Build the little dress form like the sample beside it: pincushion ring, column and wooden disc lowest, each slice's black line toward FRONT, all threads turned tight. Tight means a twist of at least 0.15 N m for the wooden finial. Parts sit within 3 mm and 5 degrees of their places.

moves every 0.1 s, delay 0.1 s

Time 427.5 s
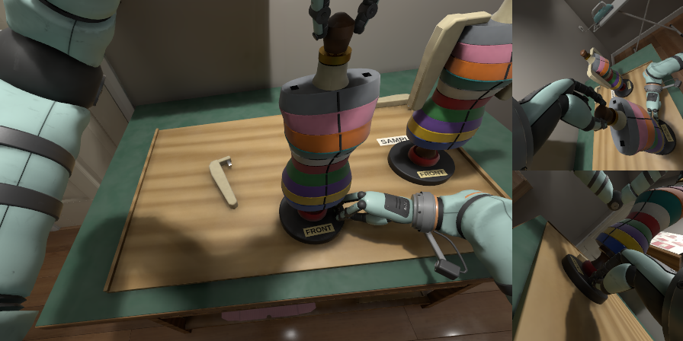C550 R530605308439576524429434527000t510542602i518540605m502545607e597607229 L517522312502600501416502446010t504476605i521446606m505463559e442527313 E518531

Lt495498499i504499500
Lt495500499i505497500
Lt499502500i502496500
Lt505506500i495493500
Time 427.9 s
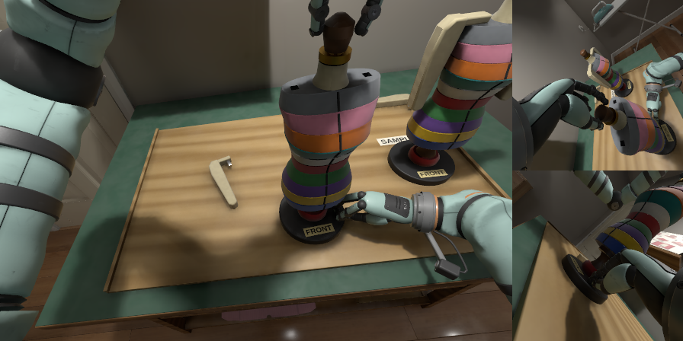C550 R530605308439576524429434527000t510542602i518540605m502545607e597607229 L517522313502600501416502446007t496474604i527447605m505463559e442527313 E518531

Lt513508500i488492500
Lt516507500i485494500
Lt512502500i489499500
Lt506496499i495505499
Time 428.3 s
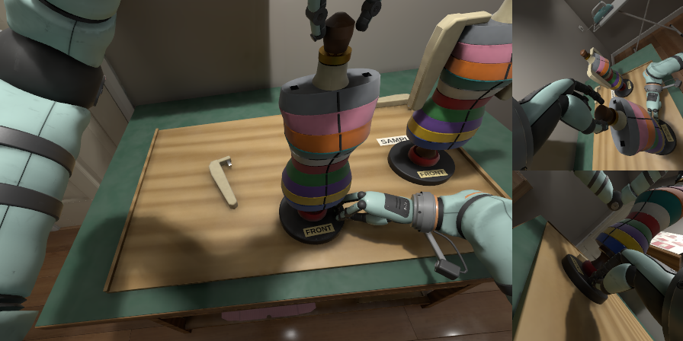C550 R530605308439575524429434527000t510542602i518540605m502545607e597607229 L517522312502600501416502446018t507481604i517439606m505463559e442527313 E518531

Lt502491499i499510499
Lt501489499i501511499
Lt499491499
Lt498492498i502509498
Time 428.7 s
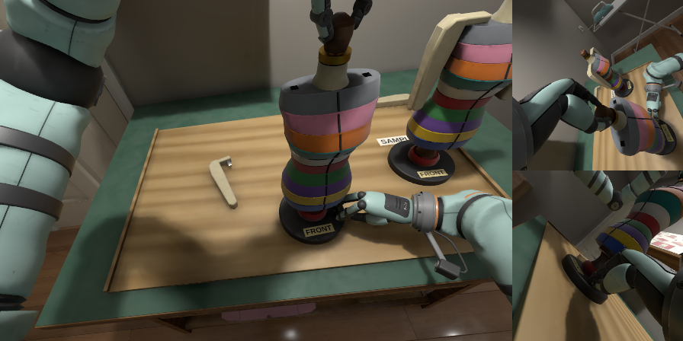C550 R530605308439576524429434527000t510542602i518540605m502545607e597607229 L517522312502600501416502446013t513478605i512442606m505463559e442527313 E518531

Lt496491498i503510498
Lt495491498i504510498
Lt494489498i505510497
Lt495488498i505511497
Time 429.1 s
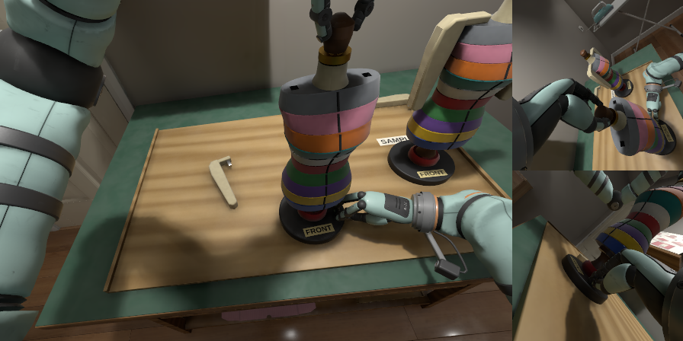C550 R530605308439575524429434527000t510542602i518540605m502545607e597607229 L517522312502600501416502446013t510478605i515443606m505463559e442527313 E518531

Lt496487499i504511498
Lt498487499i503511498
Lt500487499
Lt496497499i504501500
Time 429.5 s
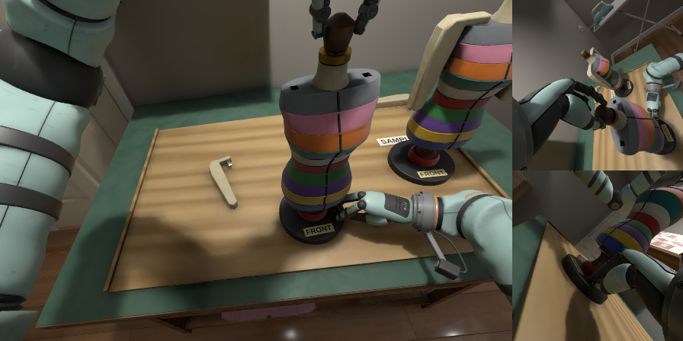C550 R530605308439576524429434527000t510542602i518540605m502545607e597607229 L517522312502600501416502446008t501475605i523447606m505463559e442527313 E518531

Lt495500499i505498500
Lt496501499i503496500
Lt502505500i498494500
Lt510508500i491492500
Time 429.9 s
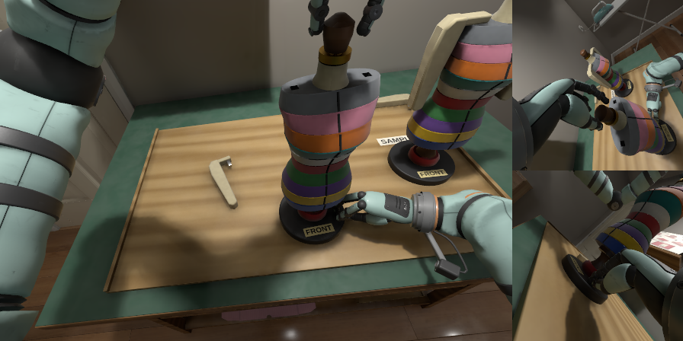C550 R530605308439575524429434527000t510542602i518540605m502545607e597607229 L517522313502600501416502446008t496474604i528446606m505463559e442527313 E518531

Lt516508500i486493500
Lt514504500i487496500
Lt509499500i493502500
Lt504493499i498508499
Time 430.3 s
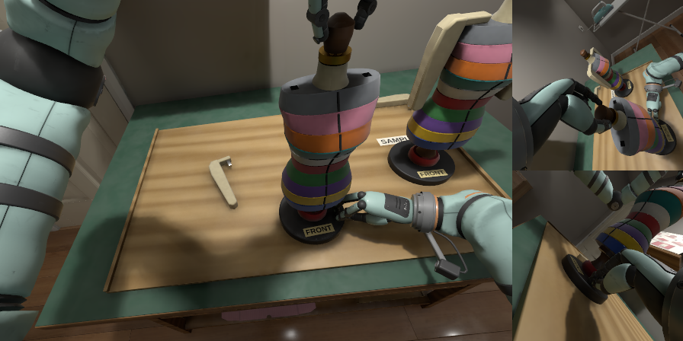C550 R530605308439575524429434527000t510542602i518540605m502545607e597607229 L517522312502600501416502446019t512482604i513439606m505463559e442527313 E518531

Lt501489498i501511498
Lt498491498i501510498
hold
Lt496492498i502509498
Lt496491498i504509498
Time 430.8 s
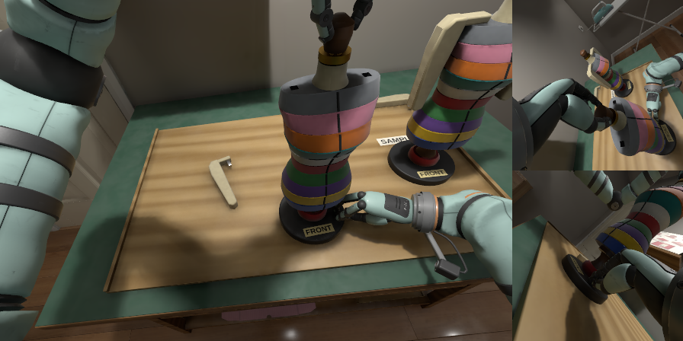C550 R530605308439575524429434527000t510542602i518540605m502545607e597607229 L517522312502600501416502446013t513478604i513442605m505463559e442527313 E518531

Lt495490498i505510498
Lt494489499i505511498
Lt495488499i504511498
Lt497487499i503511498
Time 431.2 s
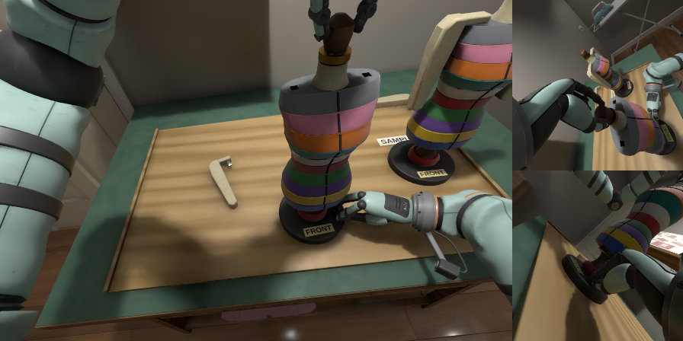C550 R530605308439576524429434527000t510542602i518540605m502545607e597607229 L517522312502600501416502446011t506477605i520445606m505463559e442527313 E518531

Lt499487499i502511498
Lt496496500i503502500
Lt495499499i504498500
Lt495500499i504497500
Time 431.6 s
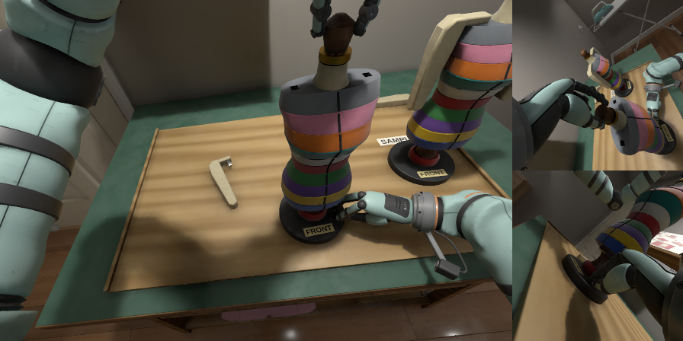C550 R530605308439576524429434527000t510542602i518540605m502545607e597607229 L517522313502600501416502446006t499475605i526449606m505463559e442527313 E518531

Lt500503500i501495500
Lt507506500i494493500
Lt514508500i487492500
Lt515506500i485494500
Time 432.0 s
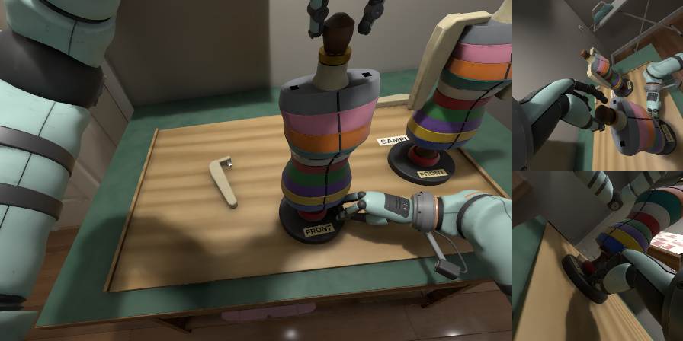C550 R530605308439575524429434527000t510542602i518540605m502545607e597607229 L517522313502600501416502446013t500478605i524442606m505463559e442527313 E518531

Lt511501499i490499500
Lt505495499i496506499
Lt502490498i500511498
Lt501490498i501511498
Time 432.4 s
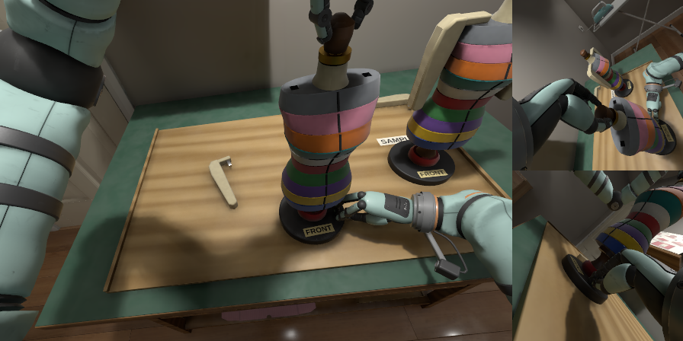C550 R530605308439575524429434527000t510542602i518540605m502545607e597607229 L517522312502600501416502446015t513479604i512441606m505463559e442527313 E518531

Lt498492498
hold
Lt497492498i502509498
Li503509498
Lt497491498
Lt497491498i503510498
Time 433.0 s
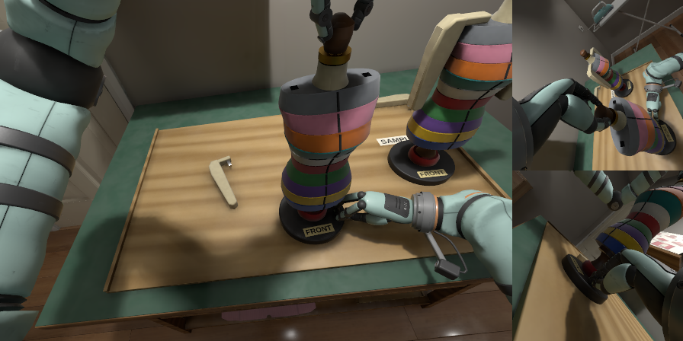C550 R530605308439575524429434527000t510542602i518540605m502545607e597607229 L517522312502600501416502446013t511478604i514443606m505463559e442527313 E518531

Lt497490499i503510498
hold
Lt498490498
Lt498501500i502498500
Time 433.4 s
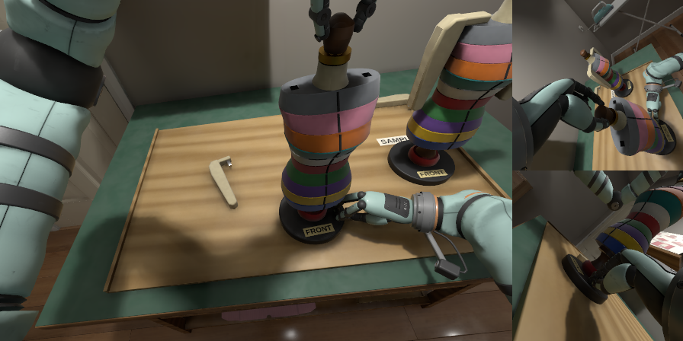C550 R530605308439575524429434527000t510542602i518540605m502545607e597607229 L517522312502600501416502446012t507477605i518444606m505463559e442527313 E518531

Lt497504500i502496500
Lt499504500i501496500
Lt502503500i498496500
Lt506502500i494497500
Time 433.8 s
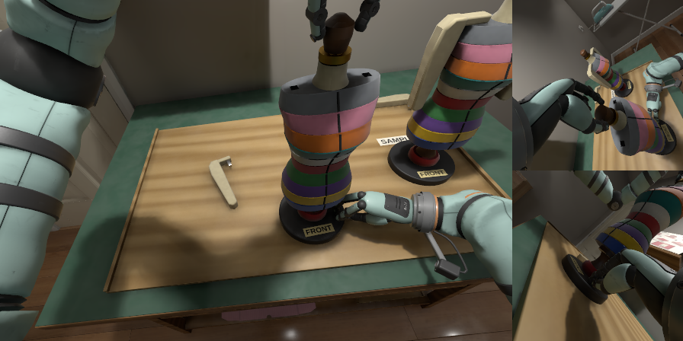C550 R530605308439575524429434527000t510542602i518540605m502545607e597607229 L517522313502600501416502446017t505481605i519440606m505463559e442527313 E518531

Lt508501500i493498500
Lt506500500i495501500
Lt504496499i498505499
Lt501491499i500509499
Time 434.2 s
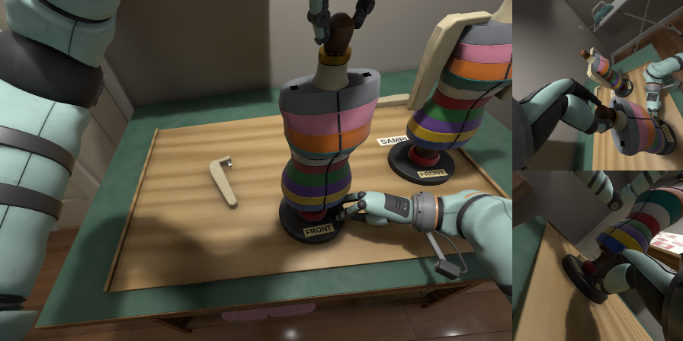C550 R530605308439575524429434527000t510542602i518540605m502545607e597607229 L517522312502600501416502446019t512482605i513438606m505463559e442527313 E518531

Lt500489498i501511498
Lt498491498
Li501509498
hold
Lt498492498
Li502509498
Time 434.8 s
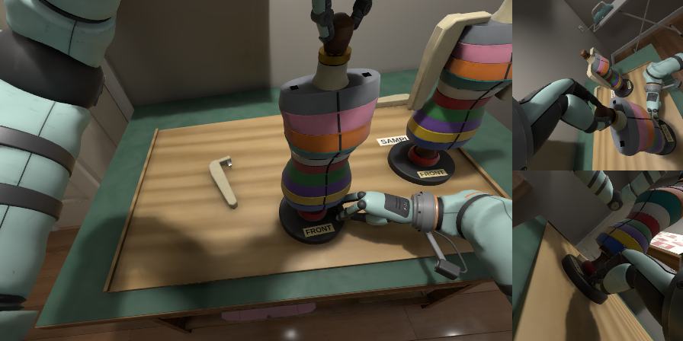C550 R530605308439575524429434527000t510542602i518540605m502545607e597607229 L517522312502600501416502446012t513477604i512442605m505463559e442527313 E518531

hold
Lt497492498i502509498
Li502509498
hold
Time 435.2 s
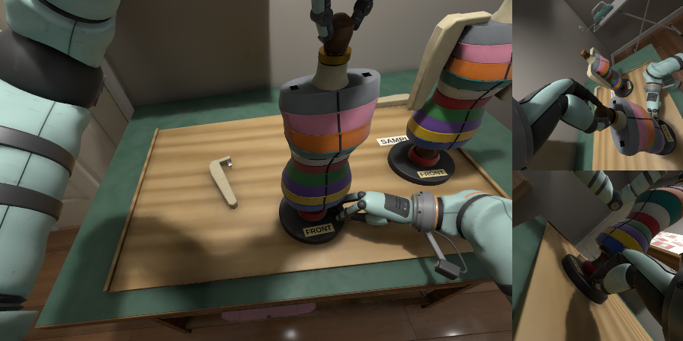C550 R530605308439575524429434527000t510542602i518540605m502545607e597607229 L517522312502600501416502446012t512478604i513442605m505463559e442527313 E518531

Lt499501500i501500500
Lt499504500i500496500
Lt499505500i500496500
Lt500503500
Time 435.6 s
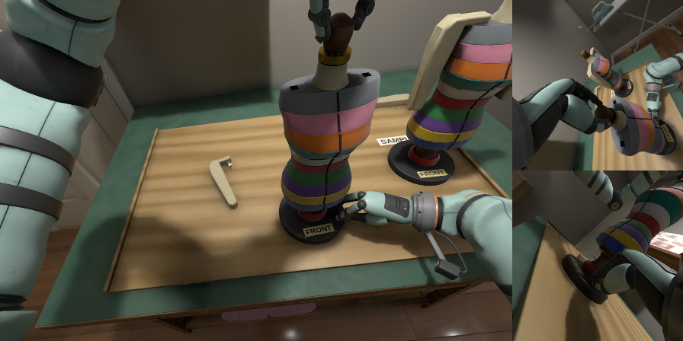C550 R530605308439575524429434527000t510542602i518540605m502545607e597607229 L517522313502600501416502446016t510480604i514440606m505463559e442527313 E518531

Lt502502500i498498500
Lt503501500i497499500
Lt504500500
Lt502497500i499503500
Lt501493499i501508499
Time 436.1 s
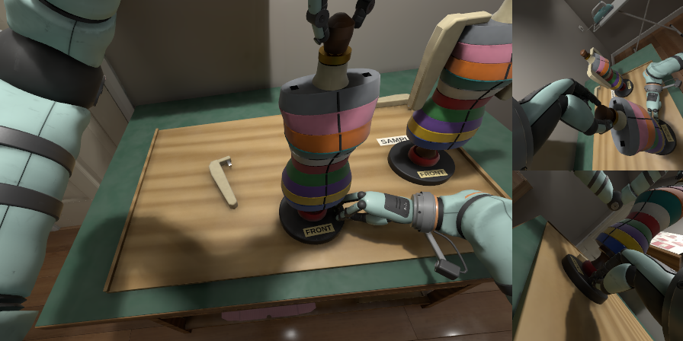C550 R530605308439575524429434527000t510542602i518540605m502545607e597607229 L517522312502600501416502446020t513483604i512438606m505463559e442527313 E518531

Lt500489499i501512499
Lt498490498i502511498
hold
hold
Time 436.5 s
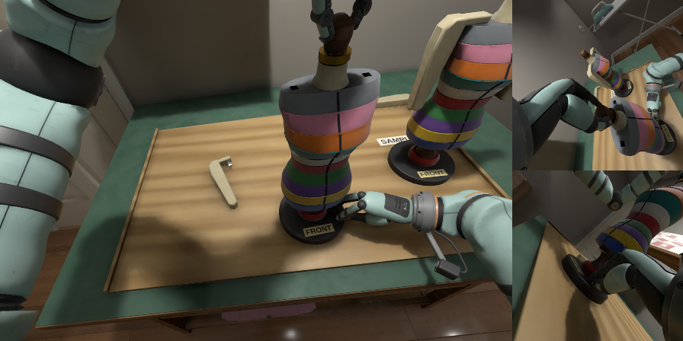C550 R530605308439575524429434527000t510542602i518540605m502545607e597607229 L517522312502600501416502446013t513478604i512442606m505463559e442527313 E518531

hold
hold
Lt498492498
hold
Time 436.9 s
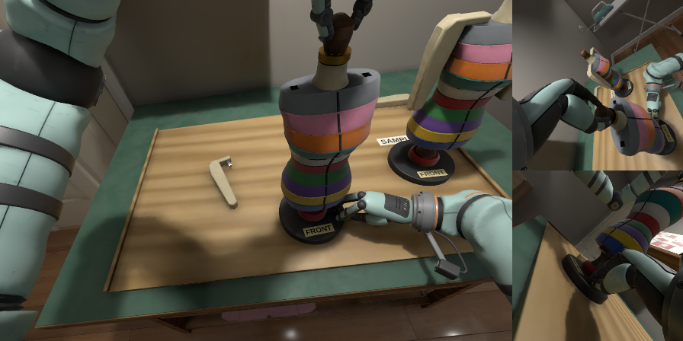C550 R530605308439575524429434527000t510542602i518540605m502545607e597607229 L517522312502600501416502446013t513478604i513443606m505463559e442527313 E518531

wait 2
Lt501492498i501508498
Lt500496499i500504499
Lt500502500i500498500
Lt499505500i500496500
hold
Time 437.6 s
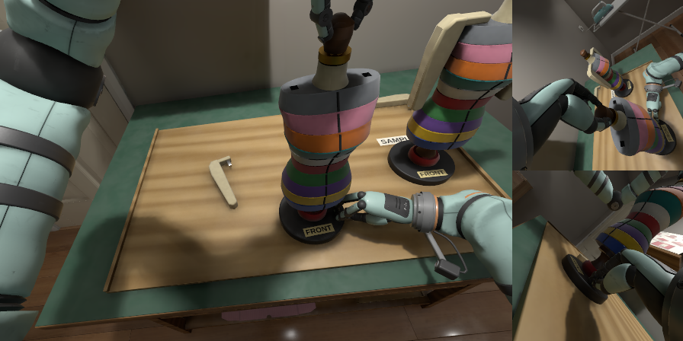C550 R530605308439575524429434527000t510542602i518540605m502545607e597607229 L517522312502600501416502446014t512479604i513442606m505463559e442527313 E518531

Lt500503500
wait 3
Lm500501503
Lm500501504
Lt501499501i500502500
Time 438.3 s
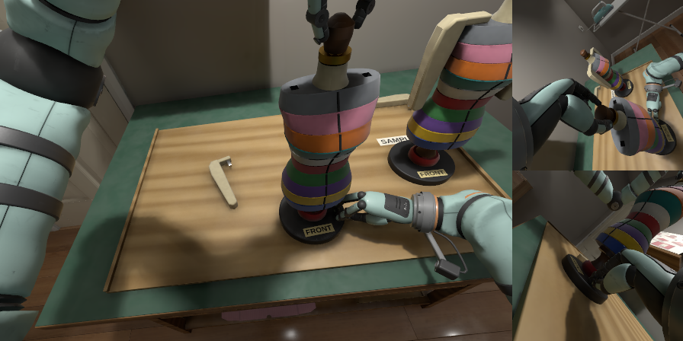C550 R530605308439575524429434527000t510542602i518540605m502545607e597607229 L517522312502600501416502446020t512483604i513438606m505463559e442527313 E518531

Lt501495501i500506500
hold
Lt500494500i500506500
L499500501i500501499
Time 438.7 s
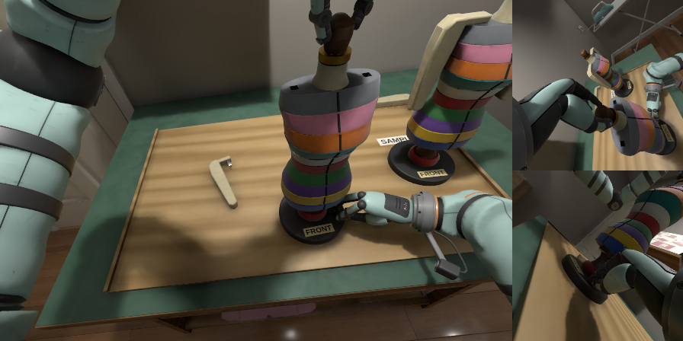C550 R530605308439575524429434527000t510542602i518540605m502545607e597607229 L517522312502600501416502446015t513480605i513441606m505464562e442527313 E518531

Lt500495498i500506498m500500499
Lt501492498i501509498m500500497
hold
Lm500500497
Lt500493498m500500497
hold
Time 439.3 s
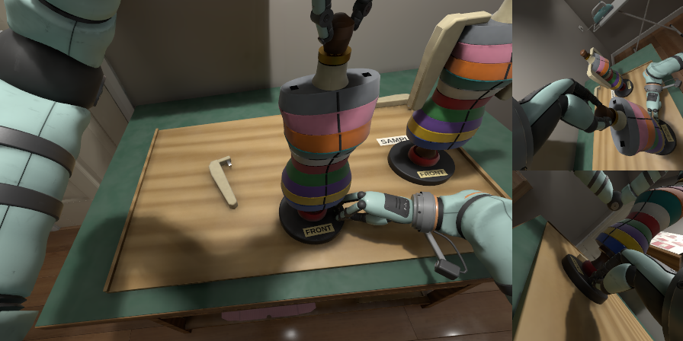C550 R530605308439575524429434527000t510542602i518540605m502546607e597607229 L517522312502600501416502446013t513478605i513443606m505464559e442527313 E518531

hold
Lm500500497
hold
hold
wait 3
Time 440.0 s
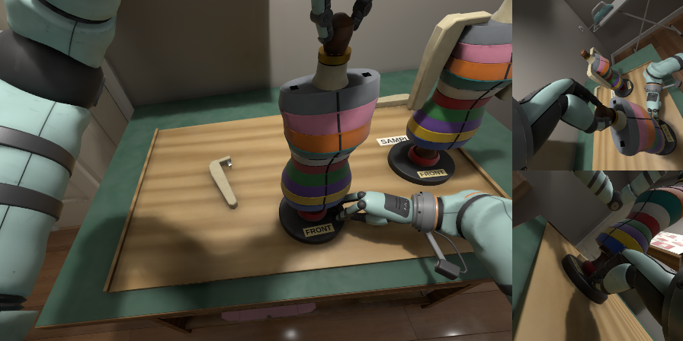C550 R530605308439575524429434527000t510542602i518540605m502546607e597607229 L517523313502600501416502446013t513478604i513443606m505464555e442527313 E518531

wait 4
L499500502
hold
hold
Lt501492498
Lt500499499i500501499m500500501
Lt500505500i500495500m500500502
Lm500500503
Li499497500
L500500501t501501500m500500502
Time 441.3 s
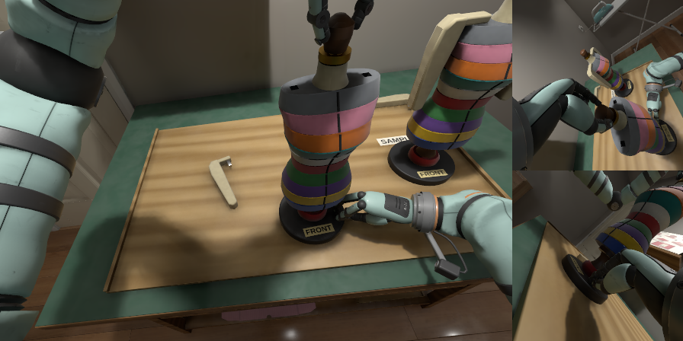C550 R530605308439575524429434527000t510542602i518540605m502545607e597607229 L517523313502600501416502446019t513482604i513439606m505464557e442527313 E518531

Lt502500500m500500502
Lt502499500i500501500
Lt501495500i501505500
Lt500490499i501510499m500500501
Lt500489499i501511499
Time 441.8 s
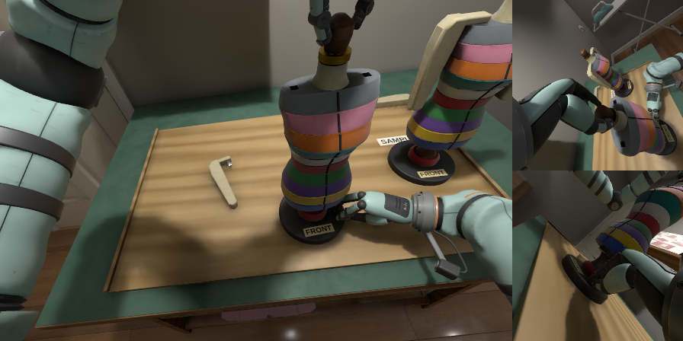C550 R530605308439575524429434527000t510542602i518540605m502546607e597607229 L517523313502600501416502446017t515481604i512440605m505464559e442527313 E518531

Lt497491499i501509499m500500501
Li502509498
Lt495491498i503509498
Lt495490498i505509498
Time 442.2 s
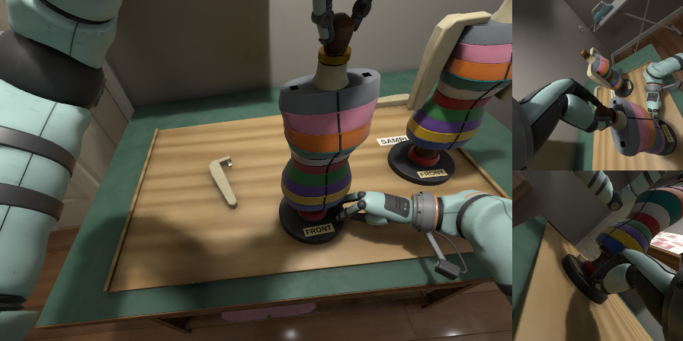C550 R530605308439575524429434527000t510542602i518540605m502546607e597607229 L517523313502600501416502446013t514479605i513443606m505464560e442527313 E518531

Lt494489498i505509498
Lt494488498i505510498m500500501
Lt495487498i503511497
Lt497486499i502511498
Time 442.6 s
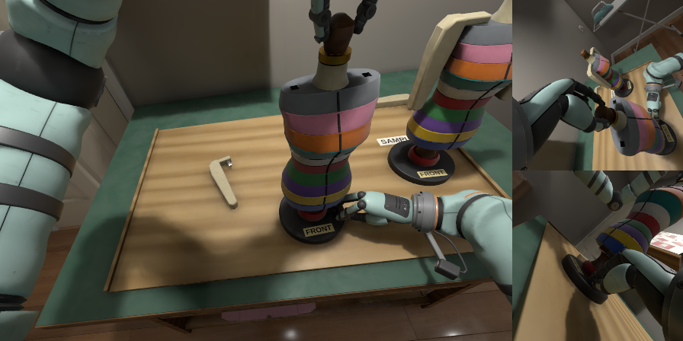C550 R530605308439576524429434527000t510542602i518540605m502545607e597607229 L517523313502600501416502446011t507478605i520445606m505464560e442527313 E518531

hold
Lt501491499i501505499
Lt498496499i503500499
Lt495500499i504496500
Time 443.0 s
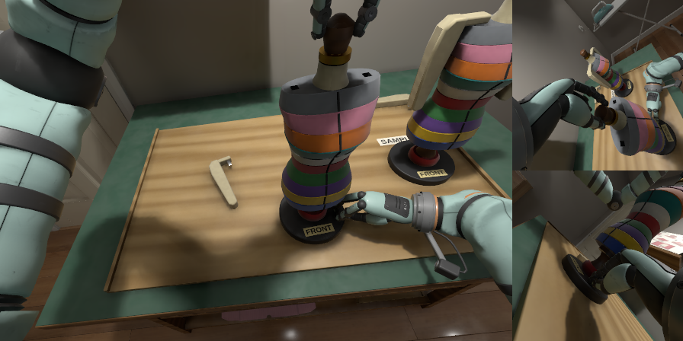C550 R530605308439576524429434527000t510542602i518540605m502545607e597607229 L517523313502600501416502446006t500475605i525450606m505464561e442527313 E518531

Lt497501499i503495500
Lt503505500i498493501
Lt510507500i491492500
Lt514507500i486493500
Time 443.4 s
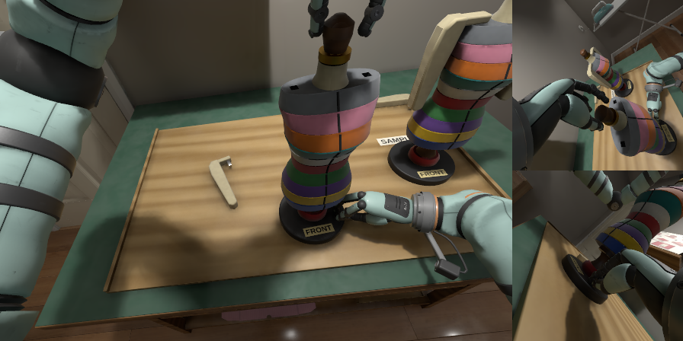C550 R530605308439575524429434527000t510542602i518540605m502546607e597607229 L517523313502600501416502446009t497476604i528445606m505464561e442527313 E518531

Lt499500500i501500500
Lt501500500i499500500
Lt506502500i496499500m500499501
hold
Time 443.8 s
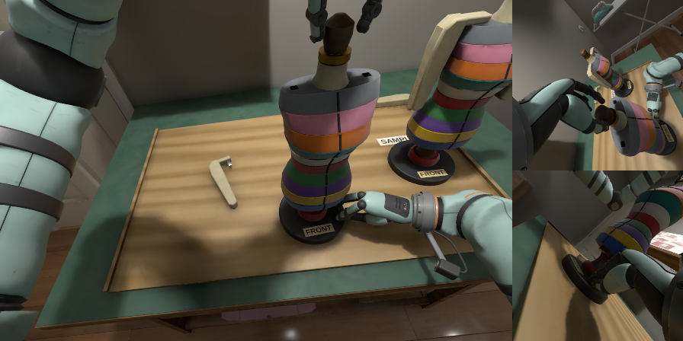C550 R530605308439575524429434527000t510542602i518540605m502546607e597607229 L517523313502600501416502446016t504481605i522440606m505464561e442527313 E518531

Lm500500501
Lt502493499i496504499
Lt500493500i497505500
Lt500494500i498505500
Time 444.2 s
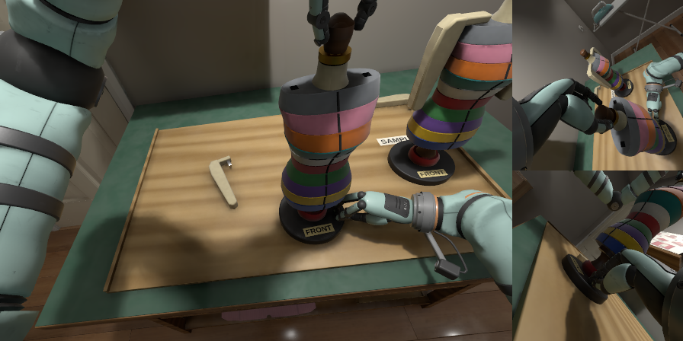C550 R530605308439575524429434527000t510542602i518540605m502546607e597607229 L517523313502600501416502446018t513482605i514439606m505464562e442527313 E518531

Lt500501500i500505500
Lt501496499i501504499
Lt501491498i501508498m500500498
Li501507498m500500497
Lt501490498i501507498
Lt500491498m500500497
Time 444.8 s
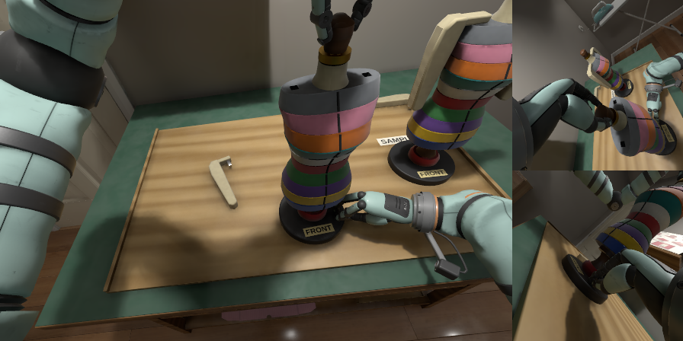C550 R530605308439575524429434527000t510542602i518540605m502546607e597607229 L517523313502600501416502446013t513479605i513443605m505464560e442527313 E518531

hold
Lm500500497
hold
hold
Lm500499498
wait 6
Lt500496499i500504499m500500501
Lt500504500i500496500m500500502
Lt500505500i500495500
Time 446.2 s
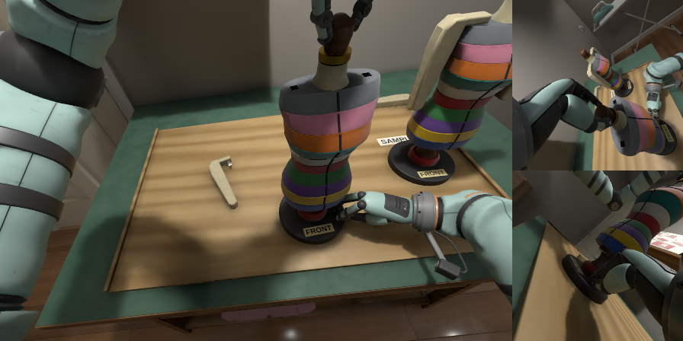C550 R530605308439576524429434527000t510542602i518540605m502546607e597607229 L517523313502600501416502446014t513479605i513443605m505463555e442527313 E518531

Lm500500502
Lt501502500i499498500m500500502
Lt502501500m500500502
Lt502499500i499501500m500500502
Lt501496500i500504500
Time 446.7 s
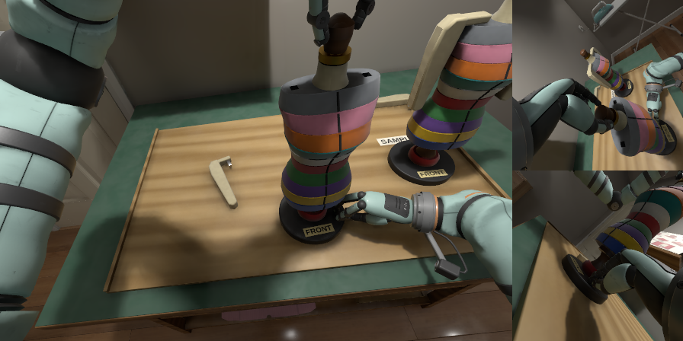C550 R530605308439575524429434527000t510542602i518540605m502546607e597607229 L517523313502600501416502446021t514483605i512438605m505463558e442527313 E518531

Lt500491499i501509499
Lt500489498i501511498m500500501
Lt498491498i501510498
Lt497491499i502509499
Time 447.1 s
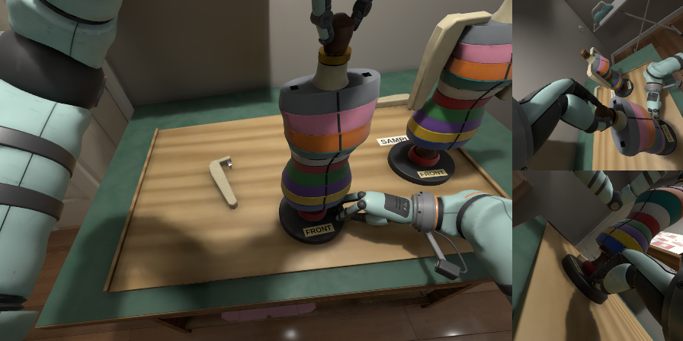C550 R530605308439575524429434527000t510542602i518540605m502546607e597607229 L517523313502600501416502446013t514479604i512443605m505463559e442527313 E518531

Lt496491498i503509498
Lt495490498i504509498
Lt495489498i505509497m500500501
Lt494488499i505510498
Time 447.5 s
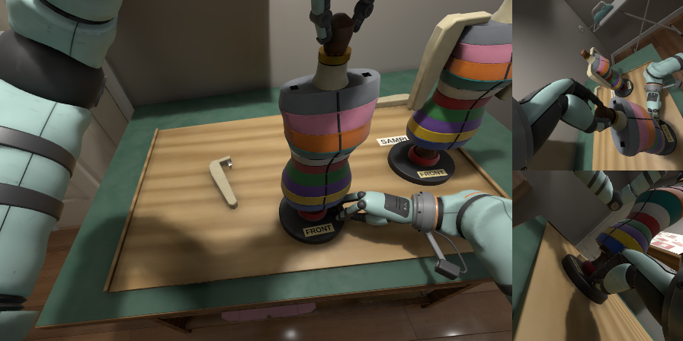C550 R530605308439575524429434527000t510542602i518540605m502546607e597607229 L517523313502600501416502446013t510479605i516444605m505463560e442527313 E518531

Lt495487499i504510498
Lt497486499i503511498
hold
Lt496496499i504501500
